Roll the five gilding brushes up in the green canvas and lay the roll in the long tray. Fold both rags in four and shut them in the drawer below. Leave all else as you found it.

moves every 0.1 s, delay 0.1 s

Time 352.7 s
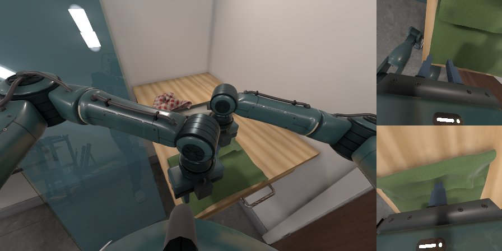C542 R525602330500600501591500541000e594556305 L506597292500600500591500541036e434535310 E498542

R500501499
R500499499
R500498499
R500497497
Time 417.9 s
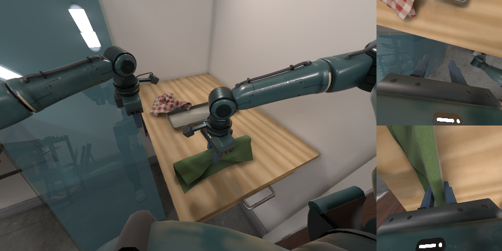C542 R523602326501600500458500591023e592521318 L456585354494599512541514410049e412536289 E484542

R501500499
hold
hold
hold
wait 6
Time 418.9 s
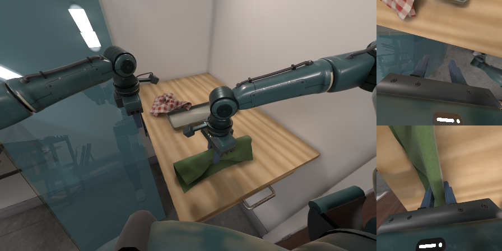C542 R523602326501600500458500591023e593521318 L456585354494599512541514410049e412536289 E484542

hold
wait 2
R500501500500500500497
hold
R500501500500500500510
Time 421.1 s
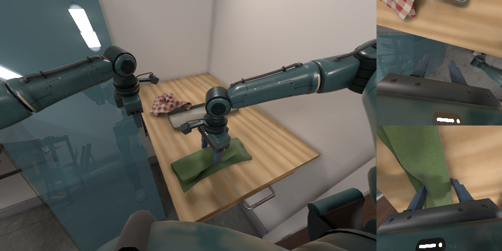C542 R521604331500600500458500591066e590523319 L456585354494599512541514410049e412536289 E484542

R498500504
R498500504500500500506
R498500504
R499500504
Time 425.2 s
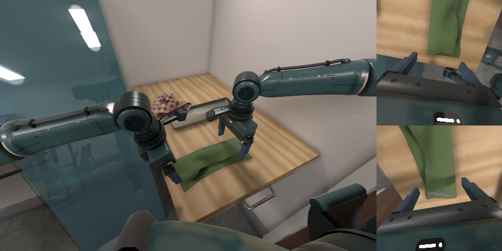C542 R538597335500600500458500591104e606524309 L493593314519598508541499409103e414547289 E484542

R500505500 L525502511496500512500
R500505500 L525506511496500509500
R500506500 L521512509497500506500
R500505500e498498501 L516516507499500504500
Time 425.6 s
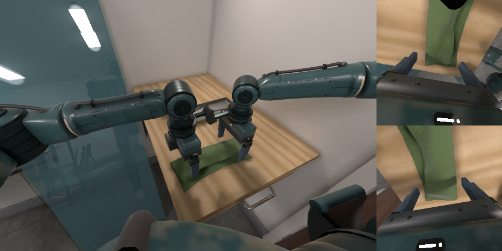C542 R538599335500600500458500591104e606525309 L503594319503600501541499409103e431544295 E484542

R500504500 L509517504500500502500
R500503500 L503515501
L500510500500500500500
hold
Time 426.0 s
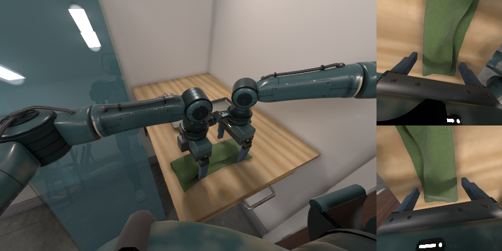C542 R538601335500600500458500591104e605524310 L506601320500600500541500409103e435547296 E484542

hold
hold
hold
R500502500 L500501500
R500503499 L500503500
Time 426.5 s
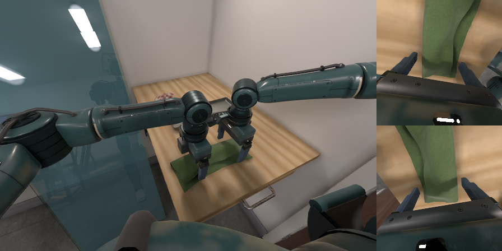C542 R538601335500600500458500591104e605524310 L506601320500600500541500409103e435547296 E484542

R500505499 L499504500
R500505499 L499505500
R500505500 L500505500
R499505500 L500505500
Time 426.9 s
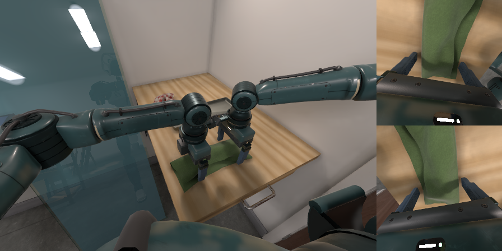C542 R538603335500600500458500591104e605525310 L506603320500600500541500409103e435548296 E484542

R500504500 L500503500
R500502500 L500502500
hold
hold
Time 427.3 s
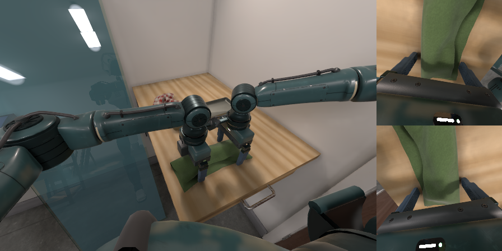C542 R538604335500600500458500591104e605525310 L506604320500600500541500409103e435549296 E484542

hold
R499500501 L499500502
R498500503500500500497 L498500503
R498500505 L497500505
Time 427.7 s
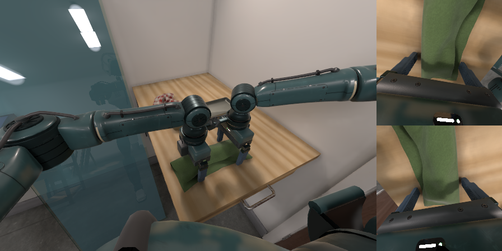C542 R538604335500600500458500591103e604525311 L506604321500600500541500409103e435549296 E484542

R497500507 L497500507500500500497
R497500508 L497500508
R496501508 L497500508
R497500507 L497500507
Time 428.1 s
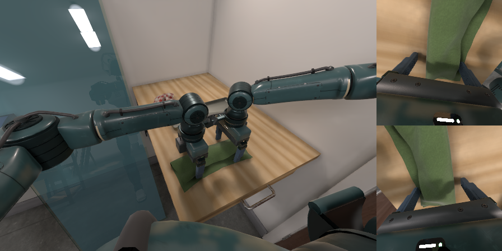C542 R537604338500600500458500591101e603525312 L504604324500600500541500409100e435549296 E484542

R496500507500500500497 L497500508
R497500508 L497500508
R497500508 L497500507500500500496
R497500507 L497500507e499496500
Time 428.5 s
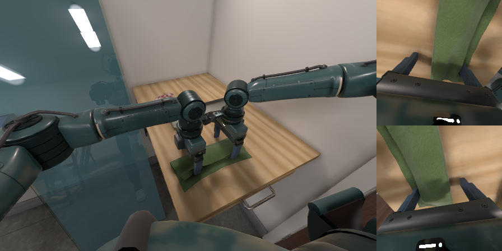C542 R535604341500600500458500591098e601525314 L503604327500600500541500409099e435549296 E484542

R496500507500500500497 L496500507500500500497
R496500508 L496500508
R497500508 L497500508
R497500507 L497500507
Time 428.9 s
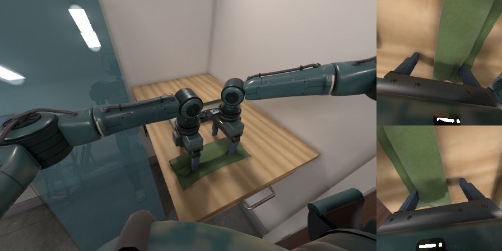C542 R534605345500600500458500591095e598526315 L502604330500600500541500409096e435548296 E484542

R497500507 L497500507500500500497
R496500508 L496500508
R497500508500500500497 L497501508
R497500506 L497501506
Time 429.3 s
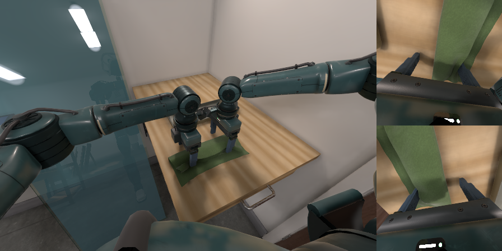C542 R532605348500600500458500591092e596526317 L500605333500600500541499409093e435548296 E484542

R498500504 L498500504
hold
R500500501
hold
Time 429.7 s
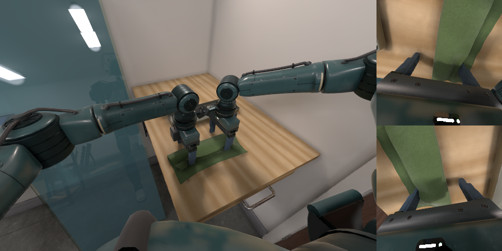C542 R532605349500600500458500591092e595526317 L500605334500600500541500409093e435548296 E484542

hold
R501497498500500500503 L501497498
R502493496 L502493496
R502487495500500500497e503491496 L502487496
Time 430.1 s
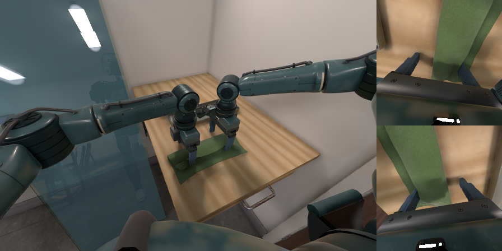C542 R532603348500600500458500591095e596525317 L500603334500600500541500409093e435547296 E484542

R501483497500500500496 L501483497500500500497
R501481498 L501481498500500500497
R501482497500500500490 L501482497500500500491
R502486495501500500500 L503486495
